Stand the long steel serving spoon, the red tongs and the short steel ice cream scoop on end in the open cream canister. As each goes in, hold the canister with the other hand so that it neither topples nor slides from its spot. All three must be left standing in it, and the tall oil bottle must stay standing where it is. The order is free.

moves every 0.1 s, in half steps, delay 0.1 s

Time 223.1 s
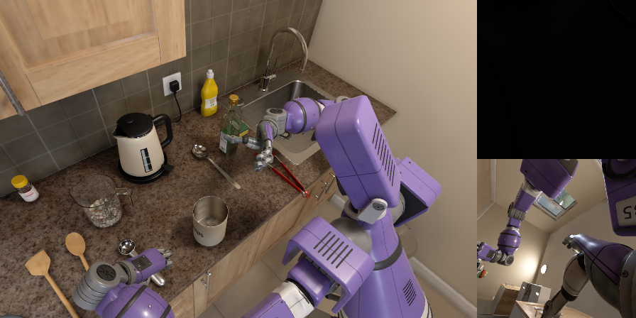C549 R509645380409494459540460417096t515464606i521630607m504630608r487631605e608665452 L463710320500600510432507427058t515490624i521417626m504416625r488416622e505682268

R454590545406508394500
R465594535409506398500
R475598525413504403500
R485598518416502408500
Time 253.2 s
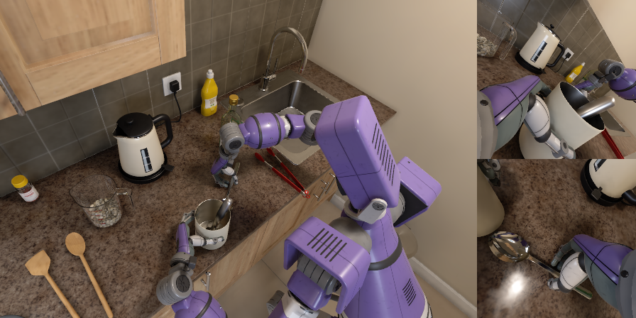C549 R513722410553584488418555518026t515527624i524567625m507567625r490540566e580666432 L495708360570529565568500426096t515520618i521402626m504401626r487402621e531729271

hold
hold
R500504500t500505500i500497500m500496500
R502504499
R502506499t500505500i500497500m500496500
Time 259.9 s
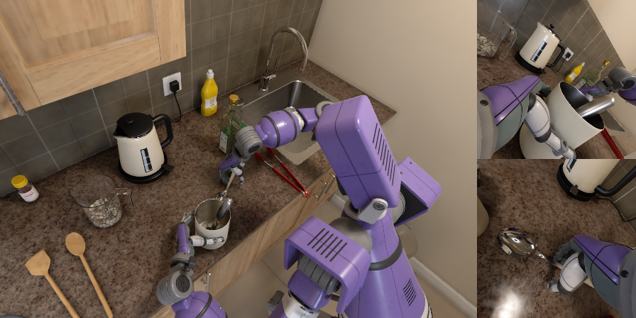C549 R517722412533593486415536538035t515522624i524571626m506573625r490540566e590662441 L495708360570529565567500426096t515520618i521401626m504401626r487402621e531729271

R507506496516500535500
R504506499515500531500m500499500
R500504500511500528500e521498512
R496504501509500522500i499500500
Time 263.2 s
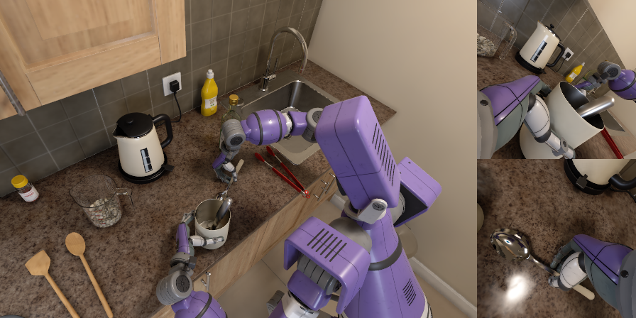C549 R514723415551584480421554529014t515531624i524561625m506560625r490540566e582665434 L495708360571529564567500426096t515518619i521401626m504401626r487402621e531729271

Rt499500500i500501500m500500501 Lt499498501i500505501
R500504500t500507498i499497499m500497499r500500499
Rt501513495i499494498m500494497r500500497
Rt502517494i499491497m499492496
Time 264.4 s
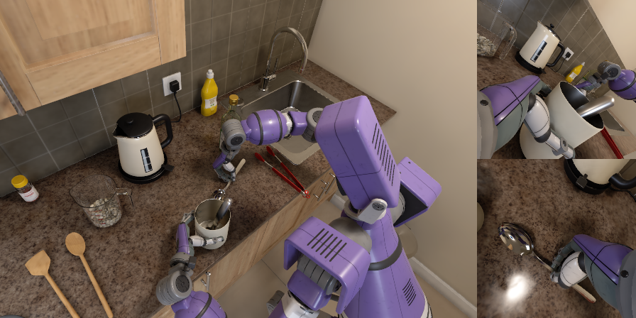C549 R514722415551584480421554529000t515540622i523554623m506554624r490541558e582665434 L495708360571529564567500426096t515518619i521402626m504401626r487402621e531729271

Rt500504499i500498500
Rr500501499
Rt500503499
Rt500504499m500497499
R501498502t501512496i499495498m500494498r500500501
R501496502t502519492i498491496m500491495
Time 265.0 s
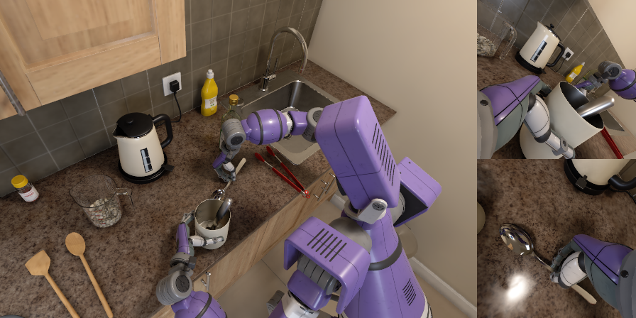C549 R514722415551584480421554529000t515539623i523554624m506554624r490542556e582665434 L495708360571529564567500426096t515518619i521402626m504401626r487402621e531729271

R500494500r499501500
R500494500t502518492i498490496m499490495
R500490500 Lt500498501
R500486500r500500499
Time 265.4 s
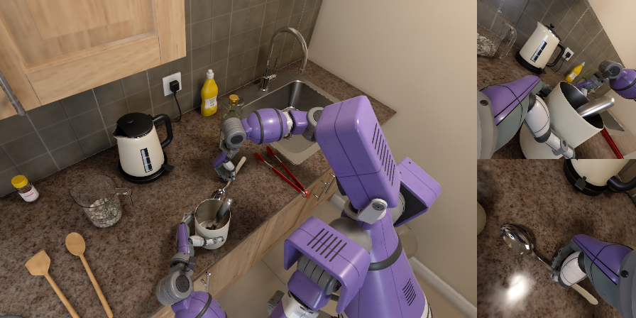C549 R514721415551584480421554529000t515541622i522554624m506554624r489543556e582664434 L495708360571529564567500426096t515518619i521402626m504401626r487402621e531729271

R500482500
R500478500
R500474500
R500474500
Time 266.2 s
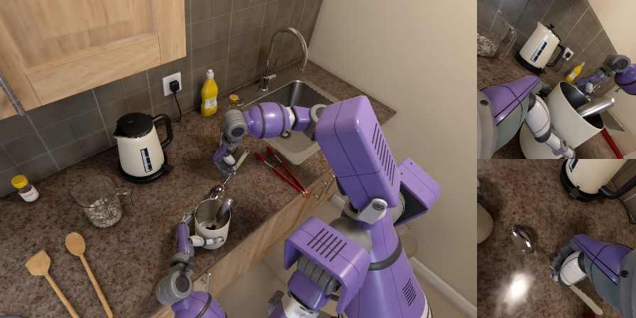C549 R514713415551584480421554529000t516541623i522554625m506552624r489543556e582660433 L495708360571529564567500426096t515519619i521402626m504401626r487402621e531729271

hold
hold
R507480502503494501500
R518460503504488507500e523468513
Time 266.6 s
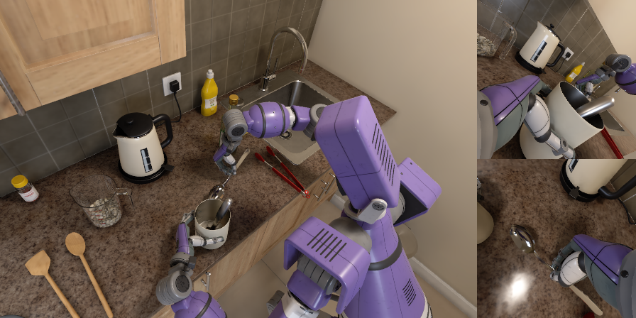C549 R514712415551584481421554529000t516541623i522555625m506552624r489543556e582660433 L495708360571529564567500426096t515519619i521402627m504401626r487402621e531729271

R524444503508480512500t500518492
R525438500511474515500
R522434495514470516500
R520430489514466516500
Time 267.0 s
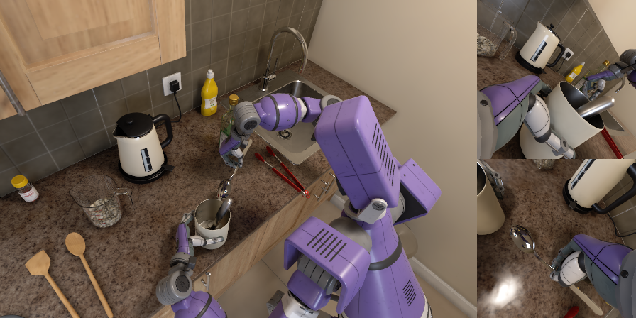C549 R519700416545589495413545519000t516541623i522555625m506552624r489543556e589653437 L495708360571529564567500426096t515519619i521402627m504401626r487402621e531729271

R515434487512468517500
R510438486512468517500e528464503 Lt501497501
R509440484514468516500
R506440481514468516500
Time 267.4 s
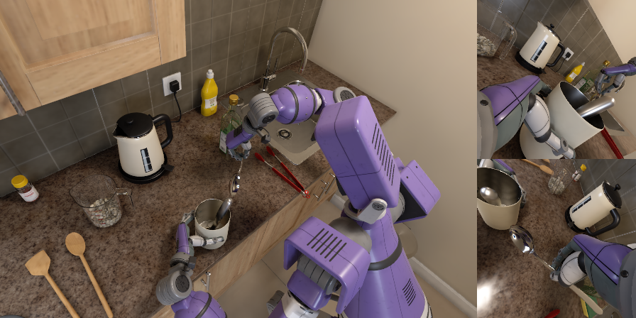C549 R521687414532594513405532501000t516541623i522554625m507552624r489543556e595645439 L495708360571529564567500426096t515519619i521402627m504401626r487402621e531729271

R501440477512468517500
R498444475512470517500
R497444473514468516500
R495446472514468516500
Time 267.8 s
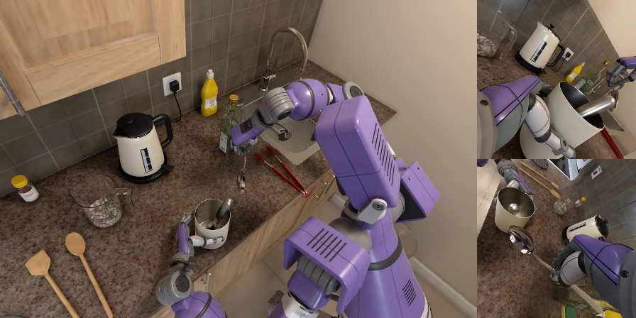C549 R521674409515595528404520482000t516541623i522554625m507552624r489543556e599640439 L495708360571529564567500426096t515518619i521402626m504401626r487402621e531729271

R492448469512468517500t499517492i498487494m499494497
R489450468512468517500
R487454468514468516500e505482490 Li500504501
R487456466515468518500 Lt500498500
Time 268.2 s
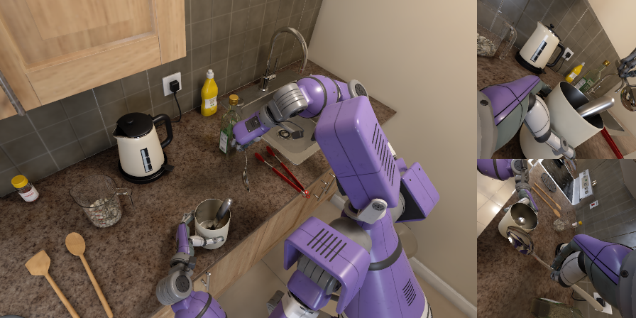C549 R519663403495592538409512461000t515541623i521554624m506552624r489543556e600637437 L495708360571529564567500426096t515518619i521402626m504401626r487402621e531729271

R484458465513468519500
R482460466512470517500 Lt500499500
R480462466512468517500 Li500505501
R480464465515468518500 Lt500498501r500501500
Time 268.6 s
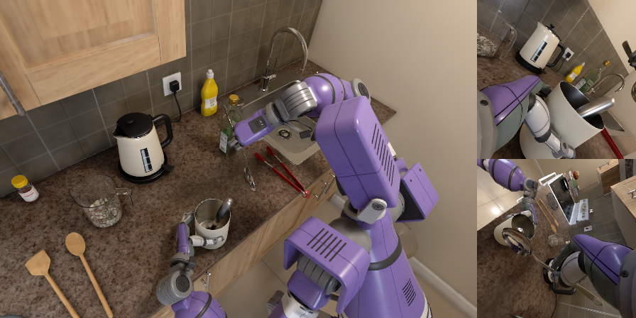C549 R514654396474586544419505442000t514541623i521553624m506553624r489543556e600634435 L495708360571529564567500426096t515518618i521402627m504401626r487402621e531729271

R480468465515468518500
R480470465512468517500
R478472465512468517500
R477476468514470516500
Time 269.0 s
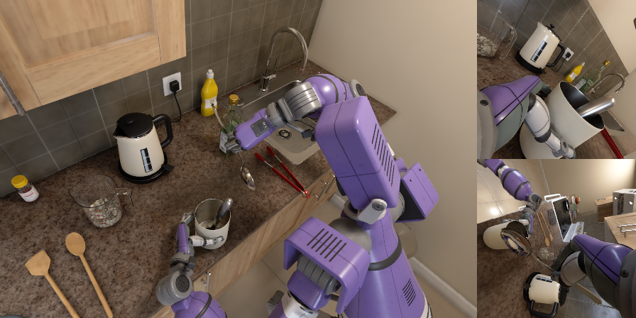C549 R509647389453577543435502424000t514541623i521553624m506553624r489543556e598635434 L495708360571529564567500426096t515518619i521403627m504401626r487403621e531729271

R476478466515468518500e487504494
R477480468513468519500e488506496
R477484468512468517500
R475486470514468516500
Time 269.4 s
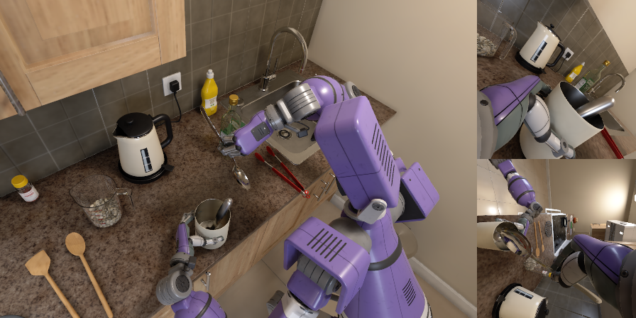C549 R504642381434565537453503412000t514541623i521553624m506553624r489543556e595636432 L495708360571529564567500426096t515518619i521403627m504401626r487403621e531729271

R475488470515468518500
R476492472513468519500
R477496476512468517500
R478498478515468518500
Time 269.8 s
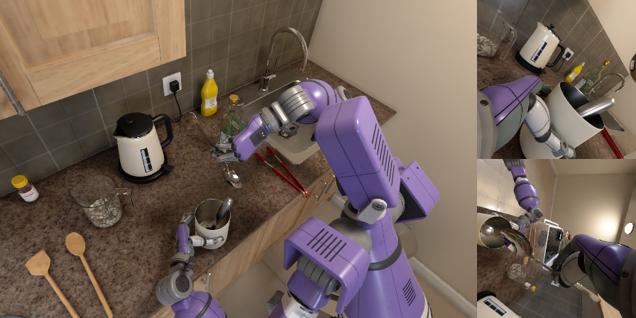C549 R498640375419553525475507404000t514541623i521553624m506553624r489543556e590640432 L495708360571529564567500426096t515518619i521403627m504401626r487403621e531729271

R480502477515468518500
R481504481514468516500
R482508483514468516500
R482512485514468516500
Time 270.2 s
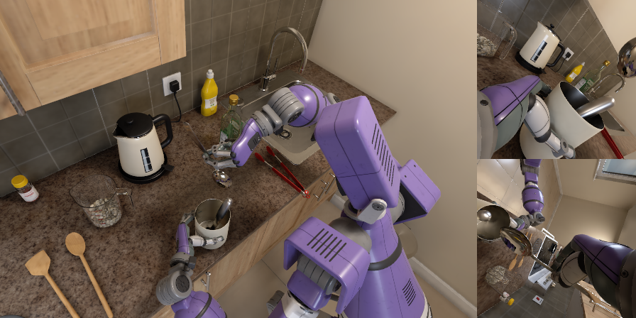C549 R493639369409540509497516401000t514541623i521553624m506553624r489543556e586647431 L495708360571529564567500426096t515518619i521403627m504401626r487403621e531729271

R486510490509476516500
R492508494508484510500e494518502
R497504497504490505500
R500502500
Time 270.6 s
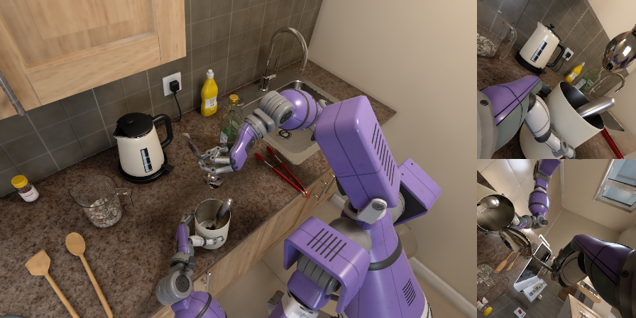C549 R491641367405530497510523403000t514541623i521553624m506553624r489543556e582654431 L495708360571529564567500426096t515518619i521403627m504401626r487403621e531729271

R500502500500500500500
Lt499499501
Rt501516493m499492495
hold
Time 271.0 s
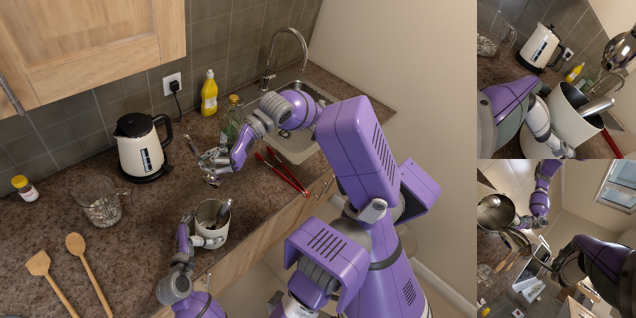C549 R490642367405530496511523403000t514541623i521553624m506553624r489543556e582654431 L495708360571529564567500426096t515518619i521403627m504401626r487403621e531728271

R501500497500494500500
R501502496498488501500
R497506491495480504500e494520500
R495510485493472504500m500493497e491522497
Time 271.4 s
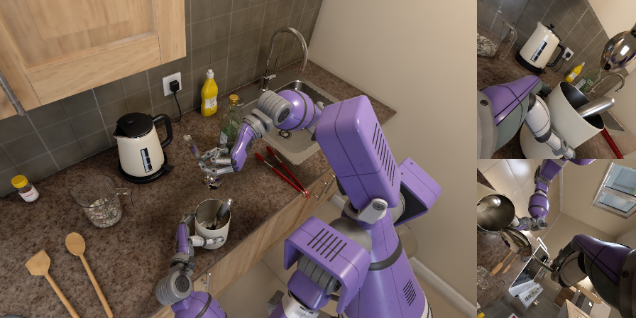C549 R490642366405530490517522404000t514540623i521553624m505553624r489543556e581656431 L495708360571529564567500426096t515519619i521403627m504401626r487403621e531728271

R497514484493470504500e485522492
R497520486494474502500e490524495
R499532490496482501500t501517493i499488494m500491496e494520500
R500540494498488501500e505516509
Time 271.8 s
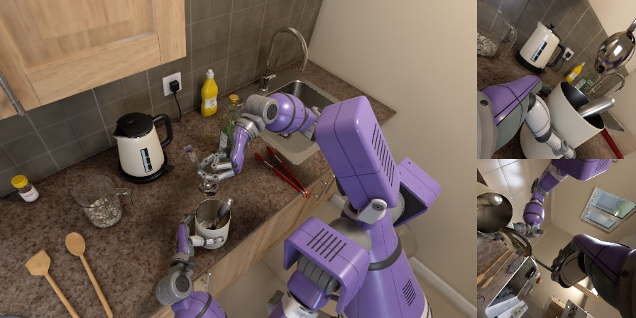C549 R490645362408526470535518408000t514541623i521553624m505553624r489543556e579660430 L495708360571529564567500426096t515519619i521403627m504401626r487403621e531729271

R504548499e510520518 Lt500497501
R506552500
R506554500500500500500
R504552501
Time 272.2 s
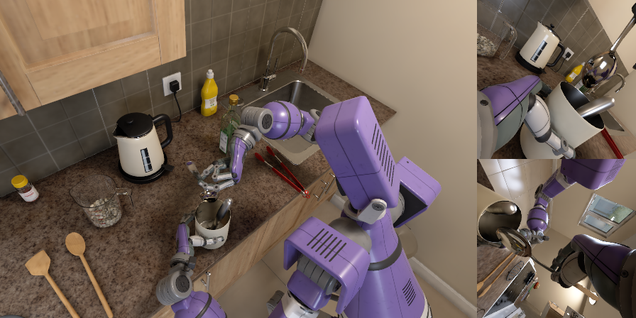C549 R491656361409526467538518409000t514540623i522552623m505553624r489543556e581665433 L495708360571529564567500426096t515518619i521403627m504401626r487403621e531729271

R507558502
R509558501
R511560503e513532515
R513560502e518530517 Lt500498500
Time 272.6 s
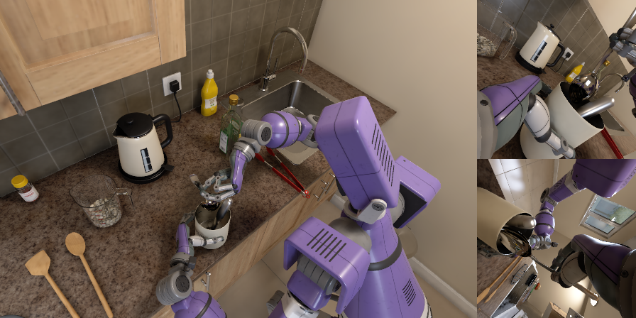C549 R492668361409526467538518409000t514540623i522552623m505553624r489543556e582673436 L495708360571529564567500426096t515518619i521403627m504401626r487403621e531729271

R513556502e518530515
R513554502
R509538501
R506526500
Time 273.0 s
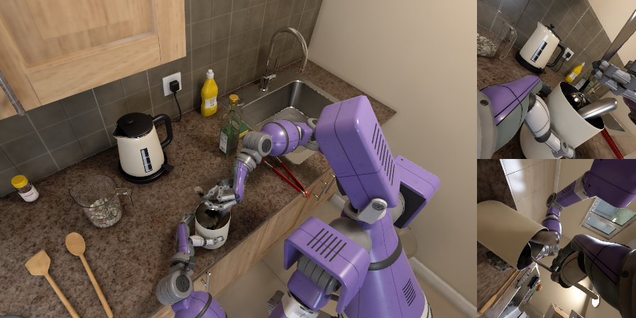C549 R495679362409526467538518409000t514540623i522552623m505553625r489543556e586680439 L495708360571529564567500426096t515518619i521403627m504401626r487403621e531729271

R502512499
Rt502518493
R500500500
hold
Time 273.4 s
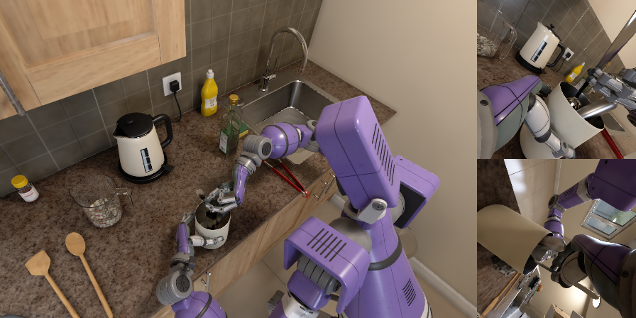C549 R495682362409526467538518409000t514540623i522552623m505553624r489543556e586682439 L495708360571529564567500426096t515518619i521403627m504401626r487403621e531729271

R500500500500502500500
R502506499502514499500
R506510498503526501500
R508514497503532501500
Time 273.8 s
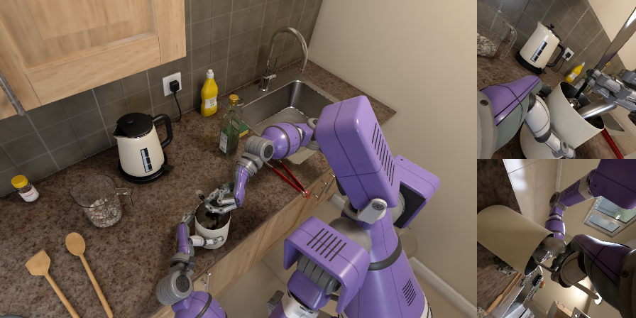C549 R495683362407526473532519407000t514540623i522552623m505553625r489543556e587681440 L495708360571529564567500426096t515518618i521403627m504401626r487403621e531729271

R509516497501532502500
R511518496500528500500
R513520496500524500500
R508518499500518500500
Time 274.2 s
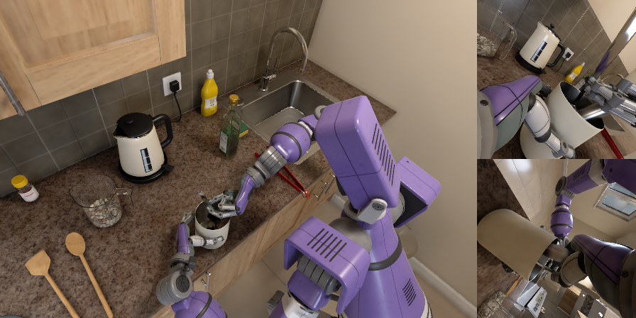C549 R497686362403525494511520403000t514540623i522552623m505553624r489543556e590668442 L495708360571529564567500426096t515518618i521403627m504401626r487403621e531729271

R505512503500510500500
R503506501500504500500
hold
hold
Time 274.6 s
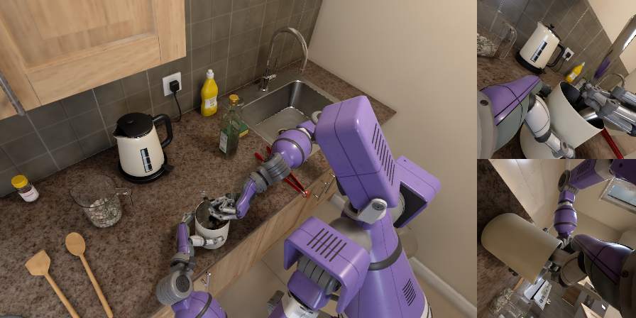C549 R498689363403525501504520402000t514540623i522552623m505553624r489543556e590674442 L495708360571529564567500426096t515518618i521403627m504401626r487403621e531729271

R500500500t503516494i499491496m500492496
Rt501507498i500496499m500497499
Rt500499500i500501500m500501500
hold
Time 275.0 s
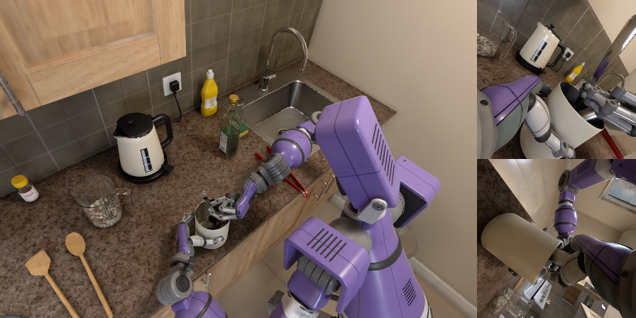C549 R498689363403525501505520402000t514539623i523552624m506553625r489543556e590675442 L495708360571529564567500426096t515518618i521403627m504401626r487403621e531729271

Rt499498500i499502500m500502500
Rt500498500i500502500m500502500
Rt500496500i500505500m500505500
Rt501494500i501508501m500508500r500498505
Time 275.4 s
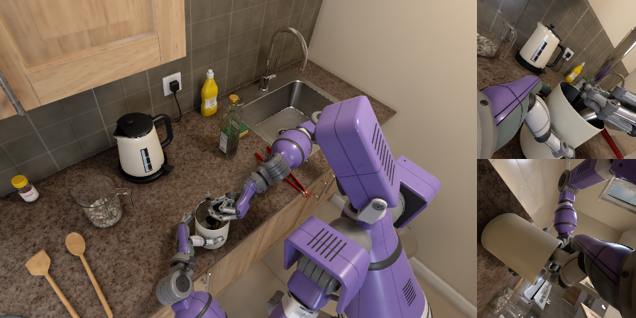C549 R498689363403525501505520402003t514537624i522555624m505555625r489543556e590675442 L495708360571529564567500426096t515518618i521403627m504401626r487403621e531729271

Rt501494500i501508501m500508500r501497506
Ri501506501r500498508
Rt500497501m501502501r500499506
Rr500500504
